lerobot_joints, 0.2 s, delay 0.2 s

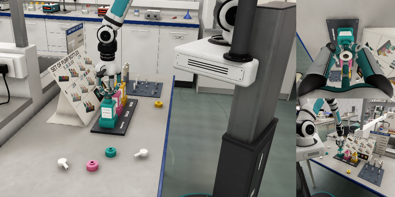R joints -36 39 115 -1 25 60, 442 272 160, 1 0 -100, 92 -39 1, 14, tips 0 -14 146, 14 -4 146, 9 12 146, -9 13 146, -14 -5 146. Torso joints 868. Base. Camera -357 1007 633, 56 -71 -42, -77 -63 4
{"j1.pos": -35.6, "j2.pos": 38.9, "j3.pos": 115.3, "j4.pos": -0.9, "j5.pos": 25.0, "j6.pos": 59.5, "grip.pos": 9, "thumb_x.pos": 0.0, "thumb_y.pos": -13.8, "thumb_z.pos": 146.2, "index_x.pos": 13.7, "index_y.pos": -4.4, "index_z.pos": 145.7, "middle_x.pos": 9.3, "middle_y.pos": 12.2, "middle_z.pos": 146.2, "ring_x.pos": -9.1, "ring_y.pos": 12.7, "ring_z.pos": 145.9, "little_x.pos": -13.6, "little_y.pos": -4.7, "little_z.pos": 145.6, "t1.pos": 868.4, "forward.pos": 0.0, "left.pos": 0.0, "turn_left.pos": 0.0}

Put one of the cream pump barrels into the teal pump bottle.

{"j1.pos": -35.5, "j2.pos": 39.7, "j3.pos": 115.0, "j4.pos": -1.0, "j5.pos": 24.6, "j6.pos": 59.7, "grip.pos": 8, "thumb_x.pos": 0.0, "thumb_y.pos": 8.3, "thumb_z.pos": 131.2, "index_x.pos": -13.4, "index_y.pos": 3.4, "index_z.pos": 125.7, "middle_x.pos": -12.5, "middle_y.pos": -12.0, "middle_z.pos": 121.7, "ring_x.pos": 11.6, "ring_y.pos": -10.5, "ring_z.pos": 122.9, "little_x.pos": 13.3, "little_y.pos": 1.6, "little_z.pos": 126.6, "t1.pos": 868.4, "forward.pos": -0.1, "left.pos": 0.1, "turn_left.pos": 0.0}
